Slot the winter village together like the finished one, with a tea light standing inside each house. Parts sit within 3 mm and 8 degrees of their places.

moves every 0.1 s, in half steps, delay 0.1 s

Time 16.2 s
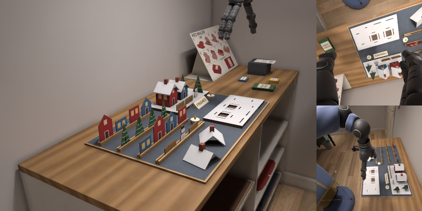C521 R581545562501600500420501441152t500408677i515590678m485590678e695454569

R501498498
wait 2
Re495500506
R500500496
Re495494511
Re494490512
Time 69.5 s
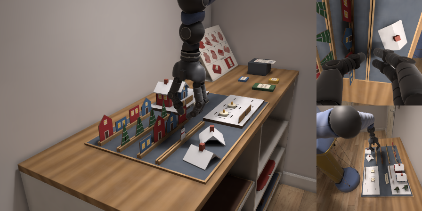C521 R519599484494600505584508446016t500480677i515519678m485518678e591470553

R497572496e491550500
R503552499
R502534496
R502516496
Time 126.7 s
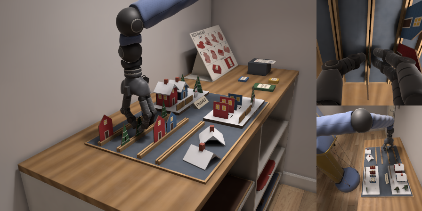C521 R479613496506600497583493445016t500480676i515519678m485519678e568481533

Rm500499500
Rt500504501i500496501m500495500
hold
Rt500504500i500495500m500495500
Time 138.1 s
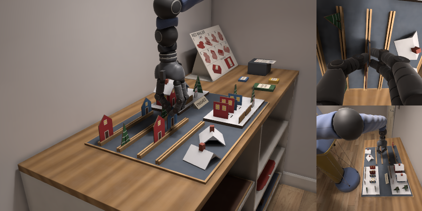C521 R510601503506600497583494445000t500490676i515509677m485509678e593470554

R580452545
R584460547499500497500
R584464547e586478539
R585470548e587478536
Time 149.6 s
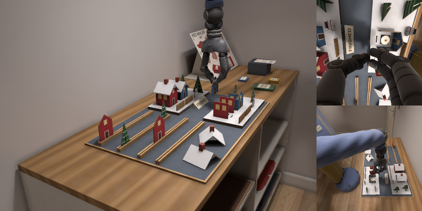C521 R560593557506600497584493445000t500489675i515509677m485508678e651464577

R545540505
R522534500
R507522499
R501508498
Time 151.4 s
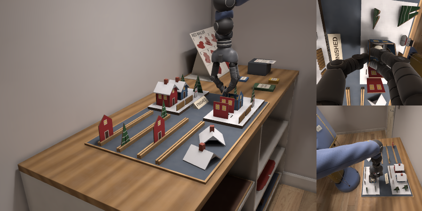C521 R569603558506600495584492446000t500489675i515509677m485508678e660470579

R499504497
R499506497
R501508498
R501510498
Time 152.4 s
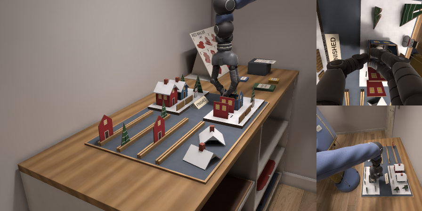C521 R569606557506600495584492446000t500489676i515509677m485509678e659472579

R502494496t500498500i500503500m500503500
R502478496t500497500i500504500m500504500
R498456495t500493500i500507500m500509500
R483436480t500493500i500507500e488470494
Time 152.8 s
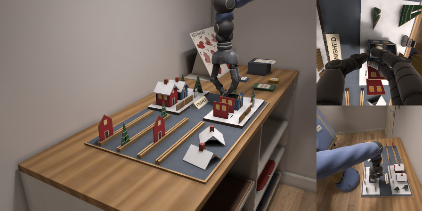C521 R569604557506600495584492446005t500485676i515513678m485512678e660471579

R465428462t500496500m500505500e467464490
R443440440e442468486
R430462426e425478484
R424474421
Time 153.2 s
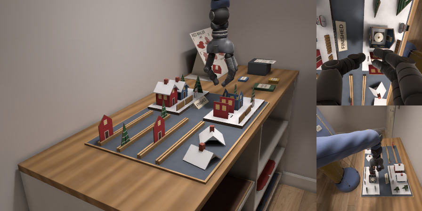C521 R560591549506600495584493446016t500480676i515518678m485519678e654464578

R422478420t500500501
R425484419
R426488417502500501500e409496472
R425490419e408498469
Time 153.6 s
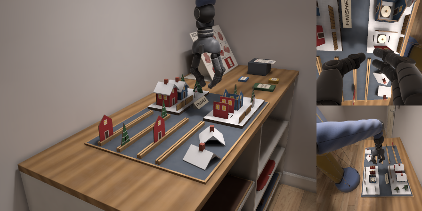C521 R544588532507600496584492446016t500480677i515519678m485519678e635461573

R423490418e410500465
R423494418e410500461
R425496419
R422496420
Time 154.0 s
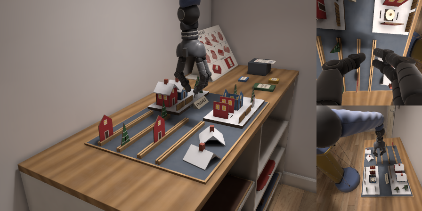C521 R528587516507600497584493446016t500480677i515519678m485519678e614460565

R423502418499502502500
R423504418e413512447
R425506419501500503500
R426514420
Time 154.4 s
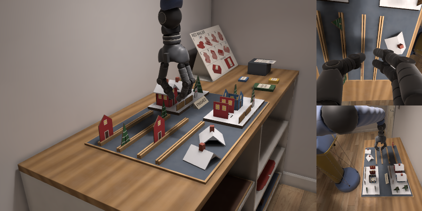C521 R511588499506600496584493445016t500480677i515519678m485519678e595462554

R433522425
R448534444
R466544465
R486544484
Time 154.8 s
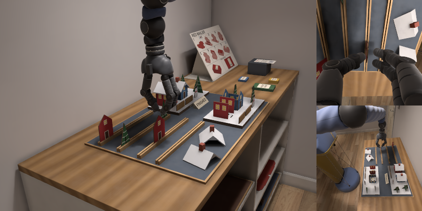C521 R498594486506600497584493446016t500480677i515519678m485519678e580466543

R496536494
R503528499e493518496
R501520498502500501500
R502510496
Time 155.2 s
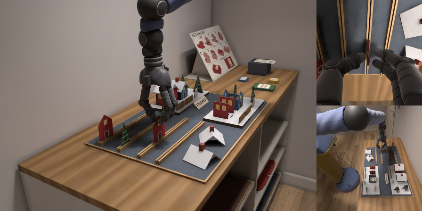C521 R497602485506600497584494446016t500480677i515519678m485519678e576472541

hold
hold
hold
hold
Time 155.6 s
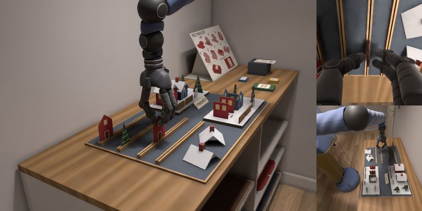C521 R497603484505600497584494446016t500480677i515519678m485519678e576472540

Rt500505500i500497501m500495500
Rt500506500i500496501
Rt500506500i500495500m500495500
Rt500506500i500494500m500494500
Rt500506500i500494500m500495500
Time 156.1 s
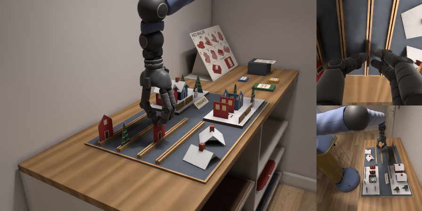C521 R497603484505600497584494446007t500485677i515515679m485514678e576472540

Rt500505500i500494500m500494500
Rt500502499i500498499m500498499
Rt500511494i500492496m500492496
Rt500520489i500485492m500485492
R499498497t500526485i500481490m500480490
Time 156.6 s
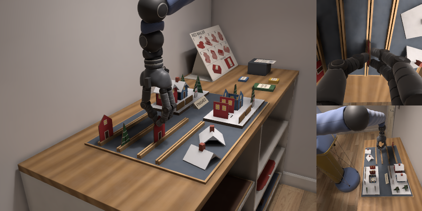C521 R497603484505600497584494446000t500489677i515511678m485510678e576472540

Ri500481491
Rt500524487
R502492496
R502476496
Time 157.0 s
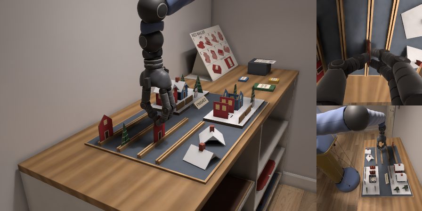C521 R497603484505600497584494446000t500491676i515510678m485510678e576472540

R504458500
R527442514
R554434530
R576438541
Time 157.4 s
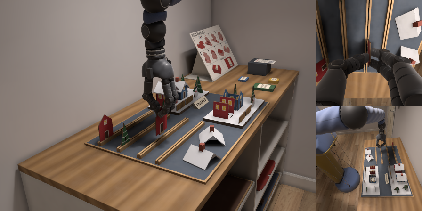C521 R500594487505600497584494446000t500491676i515510678m485510678e579468542

R585446545499500497500e577466552
R586454546e581470553
R586458546e585472550
R588464547499500497500e589480550
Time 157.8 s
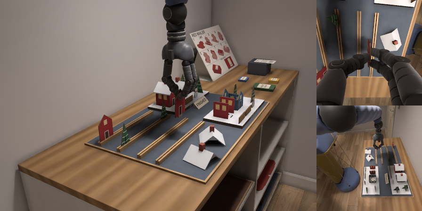C521 R518583497505600497584494446000t500491676i515510678m485510678e596460554

R590464548e590460539
R592466549e590446530
R592468549499500497500e593458529
R592472549e597480534
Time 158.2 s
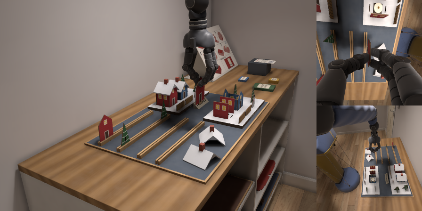C521 R537576508505600497584494446000t500491676i515510678m485510678e616451562

R593476552e602492534
R593480552
R594488550499500497500
R590502548
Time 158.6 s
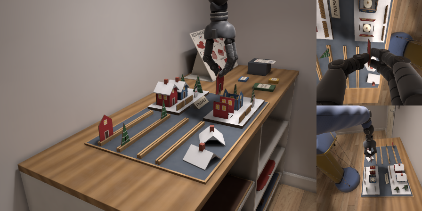C521 R557572519506600496584493446000t500491676i515510678m485510678e638448570

R581524544e579522520
R547560526
R516588508
R499596497
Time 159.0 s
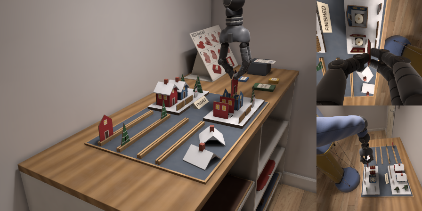C521 R570581527506600495584492446000t500491676i515510678m485510678e655452575

R497580496501500498500e480564512
R502558496e489546508
R504536497e497530505
R504516497
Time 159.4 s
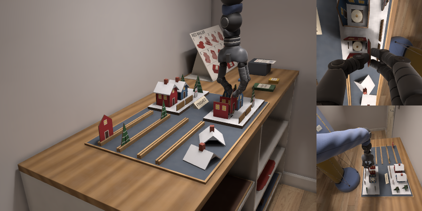C521 R570597527508600495584491446000t500491676i515510678m485510678e650464577

hold
R499498497
hold
hold
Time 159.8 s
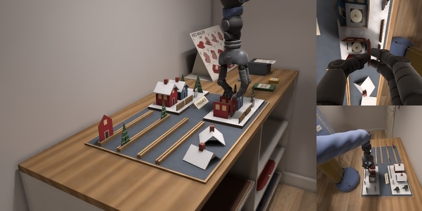C521 R571598527508600495584491446000t500491676i515510678m485510678e649466577

hold
R499498497
R496500500
R494502504
R495504502
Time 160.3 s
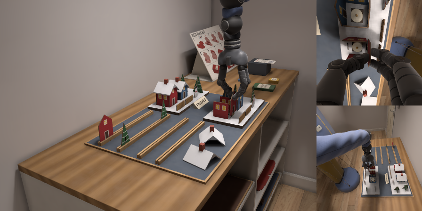C521 R570598527508600495584491446000t500491676i515510678m485510678e649466577

R498504499
R499506497
R502508496
R502510496
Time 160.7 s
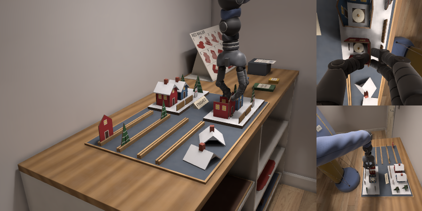C521 R569600528508600495584491446000t500491676i515510678m485510678e648467577

R502510496
R499508497
hold
hold
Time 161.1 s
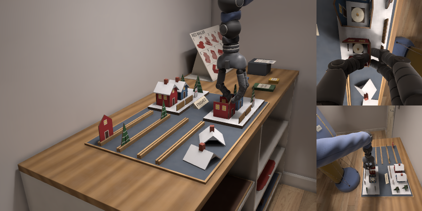C521 R569602527508600495584491446000t500491676i515510678m485510678e648468577

hold
Rt500513494i500490496m500489495
R499498497t500501500i500499500m500499500
Rt500499500i500501500m500501500
R502494496t500497500i500502500m500502500
R502478496t500497499i500503499m500503499
R498456495t500493500i500507500m500507500
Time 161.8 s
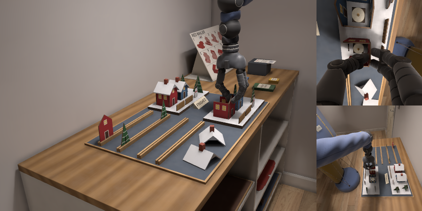C521 R569602528508600495584491446001t500488677i515512678m485512678e648468577

R484432492t500492500e505466496
R465418485e486452488
R436426476500500500500e454456481
R413446469500500500500e427470476
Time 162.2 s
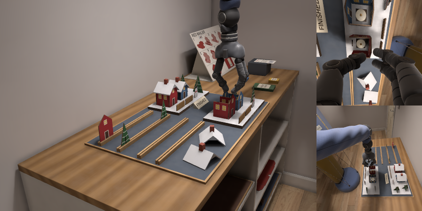C521 R566589526507600495584492446015t500480676i515518678m485518678e647461576

R400462467e410478470
R398472466
R399478464
R397480463501500503500
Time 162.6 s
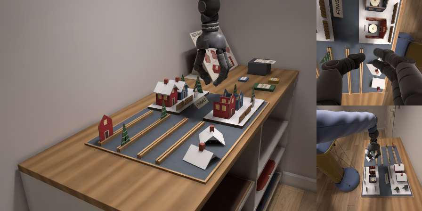C521 R546581520508600495584491446017t500479676i515519678m485519678e629455569

R399484464
R397486463e412500457
R397490465e412500453
R395492464e410502447
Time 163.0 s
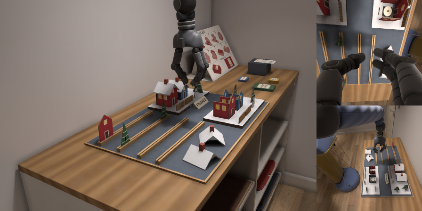C521 R524578513507600495584492446017t500479676i515519678m485519678e610454561

R395494464e412506444
R397494463
R399498464503500504500
R397500465
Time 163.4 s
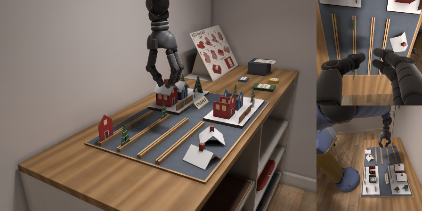C521 R501577506507600495584491446017t500479676i515519678m485519678e591454548

R395500464
R395502464
R397506463
R397510465e418522409
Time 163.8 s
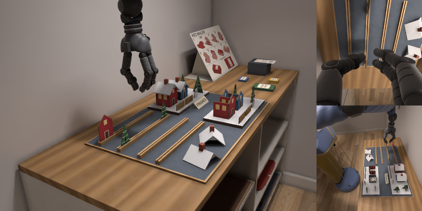C521 R479578499507600496584492446017t500479676i515519678m485519678e573457533

R398514466e418530402
R403524466503500504500
R422548473
R446568483
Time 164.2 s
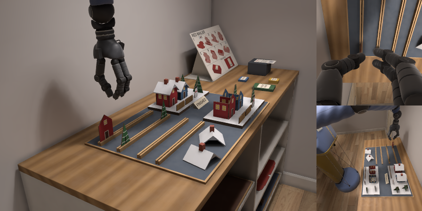C521 R457582492507600496583492446017t500479676i515519678m485519678e556463513

R475580492
R493578496
R502560501
R503540499
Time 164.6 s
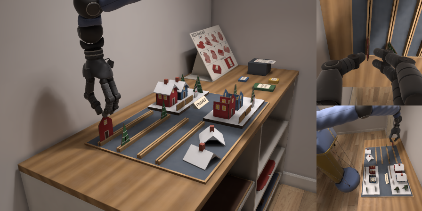C521 R450597490506600496584493446017t500479676i515519678m485519678e549476505

R504518497
R504506497
hold
hold
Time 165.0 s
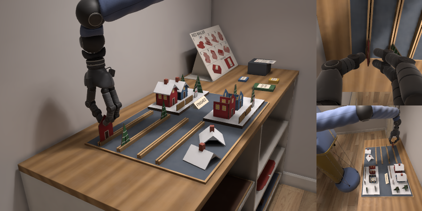C521 R450603490505600497584494446017t500479676i515519678m485519678e549479505

hold
hold
hold
R503498499
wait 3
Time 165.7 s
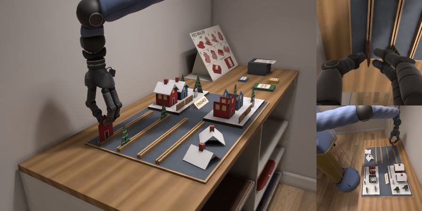C521 R450603490505600497584494446017t500479676i515519678m485519678e549479506

Rt500504500i500495500m500495500
hold
Rt500504500i500495500m500495500
Rt500504500i500495500m500495500
Rt500504500i500495500m500495500
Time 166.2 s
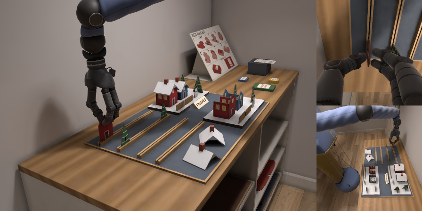C521 R450603490505600497584494446008t500483676i515514678m485514678e549479506

Rt500504500i500495500m500495500
Rt500504501i500495500m500495500
Rt500501500i500499500m500499500
Rt500509495i500493496m500493496
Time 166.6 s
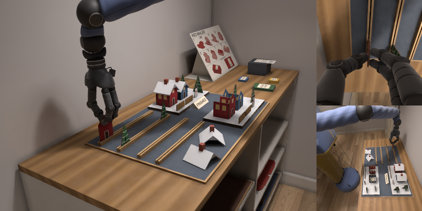C521 R450603490505600497584494446000t500487677i515510679m485509679e549479506

Rt500518490i500486492m500486492
Rt500524487i500481490m500481490
hold
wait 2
R501486498
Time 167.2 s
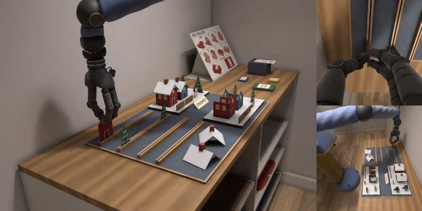C521 R450603490505600497584494446000t500489675i515508677m485508677e549479506

R501468498
R516450504
R542438515
R567438527
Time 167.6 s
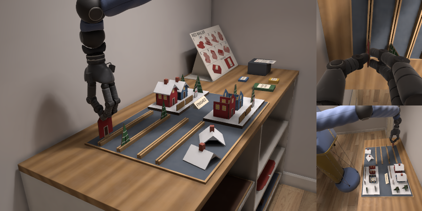C521 R452596491505600497584494445000t500489675i515508677m485508677e553472511

R586452535e558454576
R593468538499500497500
R596478540
R596484540
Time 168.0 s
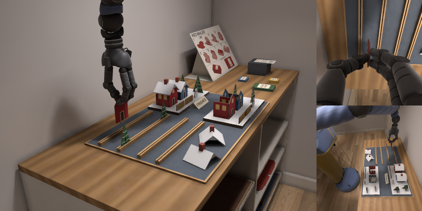C521 R467588498505600497584495446000t500489675i515508677m485508677e564464525

R596488540
R596490540
R599494539e575488565
R599496539
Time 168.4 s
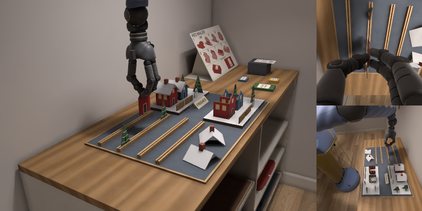C521 R487585507505600497584494445000t500489675i515508677m485508677e581460542

R599498539
R596500540
R595502542499500497500
R596504540e579498547
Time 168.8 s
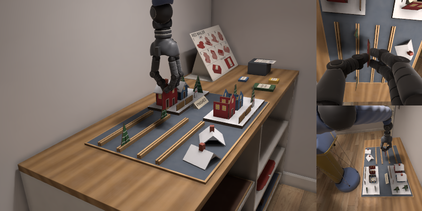C521 R508585516505600497584494446000t500489675i515508677m485508677e598458555

R598508541e581498544
R596508540
R596510540
R594514539499500497500
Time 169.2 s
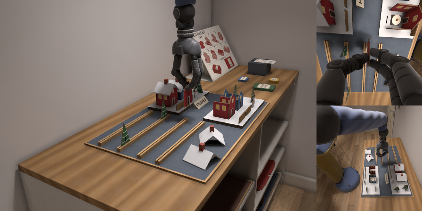C521 R528587526506600497584494446000t500489675i515508677m485508677e617457565

R594520539
R585526536e577516530
R572530530e562516523
R549530518
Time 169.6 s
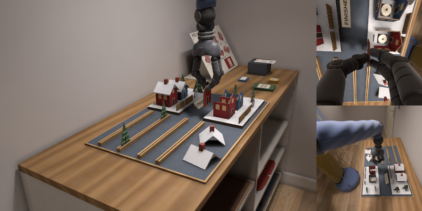C521 R548591535506600496584493446000t500489675i515508677m485508677e635460573

R523530507
R506522501
R501510498
hold
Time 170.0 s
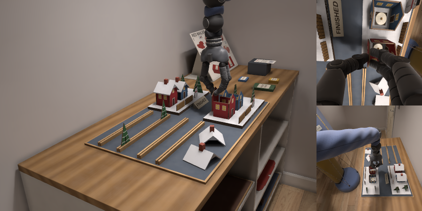C521 R555598537507600496584492446000t500489675i515508677m485508677e640464575

hold
hold
hold
hold
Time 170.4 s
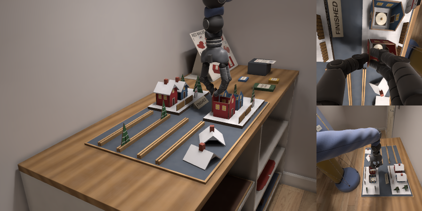C521 R555598538507600496584492446000t500489675i515508677m485508677e640464575

R498496495
hold
hold
hold
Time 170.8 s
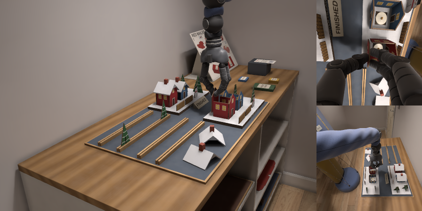C521 R554598537507600496584492446000t500489675i515508677m485508677e640464575

R502498496
R505502496
R508504493501500503500
R507504495
R505504496
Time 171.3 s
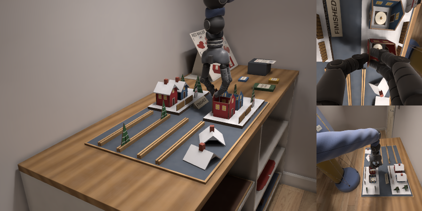C521 R556599537506600497584493446000t500489675i515508677m485508677e641465575

R500506496
R499508497
R499508497
R502510496
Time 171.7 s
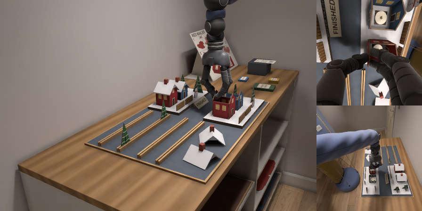C521 R556601537506600497584493446000t500489675i515508677m485508677e641466575

R502508496
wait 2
Rt500518491i500486494m500485494
R499498497t500507497i500494498m500494498
R499496497t500499500i500501500m500501500
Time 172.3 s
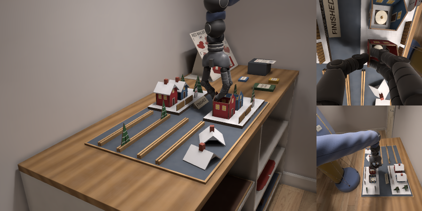C521 R556602537506600497584493446000t500489675i515508677m485508677e641467575

R500494496t500498500i500502500m500502500
R502480496500504500500t500497500i500503500m500503500
R497460496500508500500t500497500i500504500m500504500
R485434495501516498500t500494500i500507500m500507500e499464493
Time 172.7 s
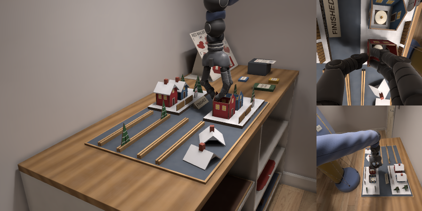C521 R556601537506600496583493445002t500486676i515511678m485511678e641466575

R468420493504526497500t500496500
R442424491504532497500
R423442488502532496500t500499500m500502500
R408466487502532496500i500501500
